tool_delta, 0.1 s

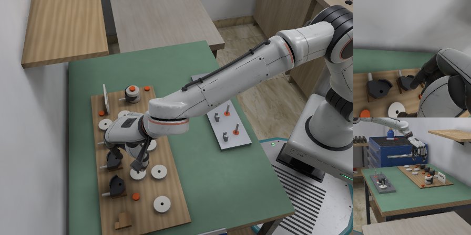R -142 724 445, 2 100 0, -87 1 50, 35, tips 21 27 176, 21 106 178, 9 61 105, -14 57 93, -30 55 85. Base. Camera 827, -1 77 64, 100 1 0

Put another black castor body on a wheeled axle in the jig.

R543509507499501500499t500499500i500500500m500501500r500500500l500500500 B500500500
